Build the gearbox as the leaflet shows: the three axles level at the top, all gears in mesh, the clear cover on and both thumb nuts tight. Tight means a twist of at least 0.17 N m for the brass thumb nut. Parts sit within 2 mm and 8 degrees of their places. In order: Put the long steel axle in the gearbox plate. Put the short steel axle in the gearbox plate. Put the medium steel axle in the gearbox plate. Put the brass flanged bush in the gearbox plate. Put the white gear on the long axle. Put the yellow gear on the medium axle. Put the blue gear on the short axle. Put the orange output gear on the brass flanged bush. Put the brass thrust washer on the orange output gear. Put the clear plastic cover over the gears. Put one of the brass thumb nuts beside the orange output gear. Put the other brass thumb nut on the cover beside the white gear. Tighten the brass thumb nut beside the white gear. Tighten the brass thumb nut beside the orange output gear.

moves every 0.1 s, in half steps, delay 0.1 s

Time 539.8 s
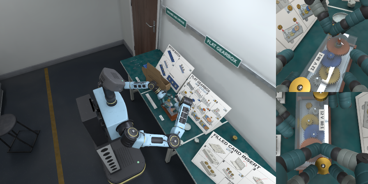C550 R563790447483591538591500542000t519493626i519504625m481517631r481486630e537753360 L552793463566553447437500422075t519545631i519454631m481459632r481539632e442778507

Rt500491504i500512505m500496499r500504500
Rr500505499
Rt500503499i500497499m500484494r500516494
Rt500516492i500478488m500470485r500530484
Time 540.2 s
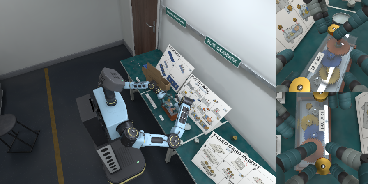C550 R563789448483591538591500541011t519486630i519513629m481518631r481485631e537753360 L552793463566553447437500422075t519545631i519454631m481459632r481539632e442778507

Rt500523487i500468479m500461476r500539475
Rt500517490i500475483r500538475
Rt500512494i500482488m500465480r500534479
Rt500506497i500490494m500473486r500527486
Rt500499500i500499499m500482492r500518492
Rt500493503i500508503m500492497r500508497
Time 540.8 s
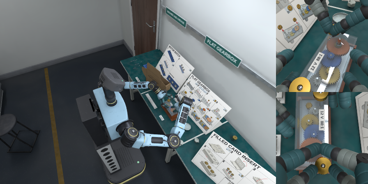C550 R563789447483591538591500542000t519493626i519504625m481517631r481486630e537753360 L552793463566553447437500422075t519545631i519454631m481459632r481539632e442778507

Rt500491504i500512505m500496499r500504499
R494498508t500492503i500512504m500496499r500504499
Rt500493502i500510503m500499499r500501500
R494498508502496499500t500493501i500509502m500501500r500496500
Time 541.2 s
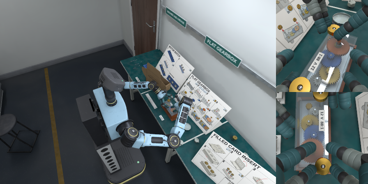C550 R563789448483591538591500541014t519484630i519515629m481519631r481484631e537753360 L552793463566553447437500422075t519545631i519454631m481459632r481539632e442778507

R494496506503488501500t500494501i500507502m500502500r500495500
R494496502500466500500m500502500r500495500
R492496496497436499500
R490496495494404495500i500501500r500499500
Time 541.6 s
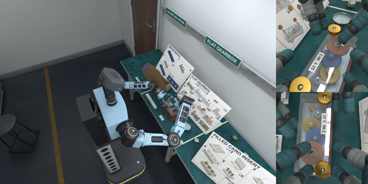C550 R562789449479591536587500550028t519478631i519522631m481521631r481479631e537753362 L552793463566553447437500422075t519545631i519454631m481459632r481539632e442778507

R487496493493380492500t500501500
R486498490491368484500i500499500
R488498487491362478500
R488500483493358471500t500501500e495460558
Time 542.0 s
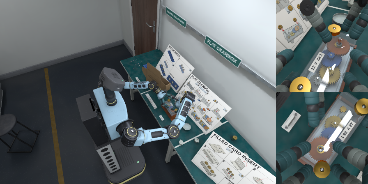C550 R561789447468593516541499591028t519478631i519522631m481521631r481479631e537747373 L552793463566553447437500422075t519545631i519454631m481459632r481539632e442778507

R492500482496358468500e498468534
R496502480501362470500e502474508
R498504480504368474500e506486494
R501504483505394482500
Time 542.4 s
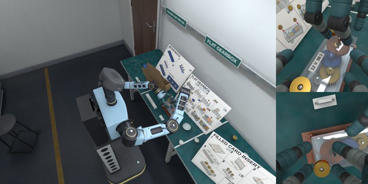C550 R560790444481598494468499595026t519479631i519521631m481521631r481479631e537742379 L552793463566553447437500422075t519545631i519454631m481459632r481539632e442778507

R500502487503432491500
R500500494503466495500
hold
R497498499
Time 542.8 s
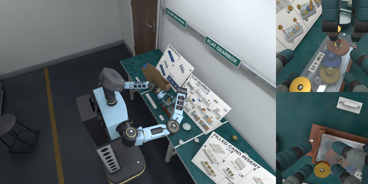C550 R561791442490599491435500576026t519479631i519521631m481521631r481479631e538741377 L552793463566553447437500422075t519545631i519454631m481459632r481539632e442779507

hold
hold
R497498499500502500500t500505500i500495500m500495500r500510500
R497500497
Rt500505500r500501500
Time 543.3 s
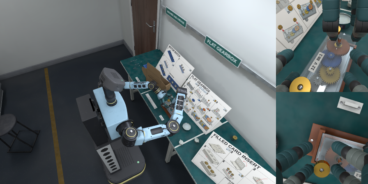C550 R561790443490599491435500576022t519481631i519520631m481520631r481481631e538741376 L552793463566553447437500422075t519545631i519454631m481459632r481539632e442779507

R496500499500502500500t500505500i500495500m500500499r500498499
R496500499t500505500i500495500m500500499r500498499
Rt500503500
Rt500505498i500492497m500489497r500512497
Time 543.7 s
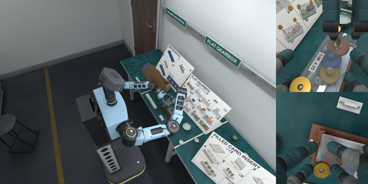C550 R561791443490599491435500576010t519487631i519514631m481519631r481480631e538742376 L552793463566553447437500422075t519545631i519454631m481459632r481539632e442779507

Rt500513493i500480489m500476490r500526489
Rt500520488i500470481m500465481r500537480
hold
Rt500509495i500485491m500474487r500528486
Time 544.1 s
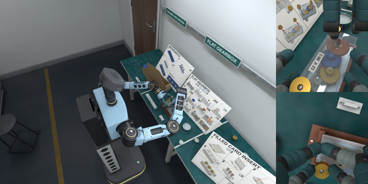C550 R560791442490599491435500576000t519494627i519505627m481516630r481483631e538742376 L552793463566553447437500422075t519545631i519454631m481459632r481539632e442779507

Rt500502499i500495497m500483493r500519492
Rt500495502i500504501m500493498r500509497
Rt500493503i500509503m500497500r500504499
R498498501500504500500t500494502m500496499
R496498501500512500500t500501499i500499500m500489496r500512496
R496498501500516500500t500513493i500482490m500474487r500527487
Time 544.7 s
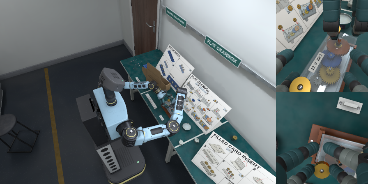C550 R560791442490599491436500577007t519488630i519511629m481518631r481481631e538742376 L552793463566553447437500422075t519545631i519454631m481459632r481539632e442779507

Rt500522487i500469479m500463477r500539476
Rt500518490m500463477r500539476
Rt500510495i500483490m500470484r500531483
Rt500504498i500492496m500479490r500522489
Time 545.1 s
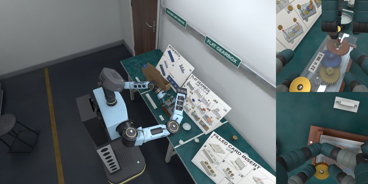C550 R560791442489599491441500581000t519494626i519504626m481516630r481484631e538742376 L552793463566553447437500422075t519545631i519454631m481459632r481539632e442779507

Rt500497501i500502500m500488495r500513495
Rt500492504i500510504m500497500r500504499
R500498500t500492503m500497499
Rt500500501i500500501m500488496r500513495
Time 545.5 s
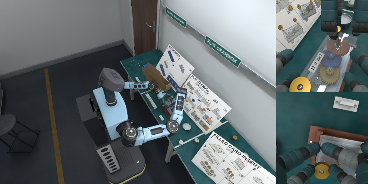C550 R560791443489599491441500581004t519489629i519509628m481517631r481482631e538742376 L552793463566553447437500422075t519545631i519454631m481459632r481539632e442779507

Rt500514493i500481490m500473487r500528486
R500498500502502499500t500523487i500469478m500462476r500539475
R500498500502508499500t500518489i500474481r500538476
R501498502502514499500t500510495i500485491m500471484r500530484
